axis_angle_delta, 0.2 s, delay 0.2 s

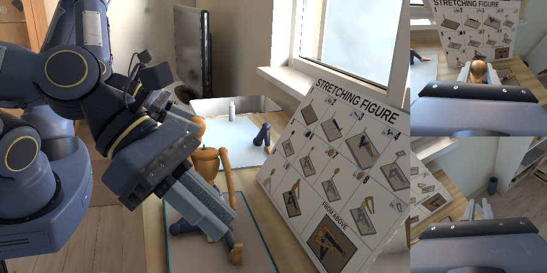R 393 -568 229, 65 -45 -61, -58 -82 -1, 17. L 433 -202 206, 87 -28 -40, -30 -95 0, 36. Base. Camera 317 -891 462, 18 91 -38, 98 -20 -2

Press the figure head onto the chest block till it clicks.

left position: 1.5 0.0 -1.6; rotation: -0.60 -0.72 -0.34 0.2; gripper: 2.8
base: 0.0 0.0 0.0
